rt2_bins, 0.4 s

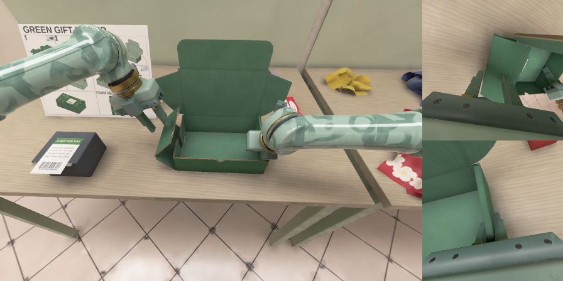R 541 -138 805, 50 -2 -87, -2 -100 1, 9. L 544 156 888, -1 -33 -94, 0 -94 33, 40. Base. Camera 205 2 1229, 65 2 -76, 3 -100 0

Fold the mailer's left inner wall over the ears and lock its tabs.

0 128 128 128 128 128 128 235 128 110 114 129 128 128 22 128 128 128
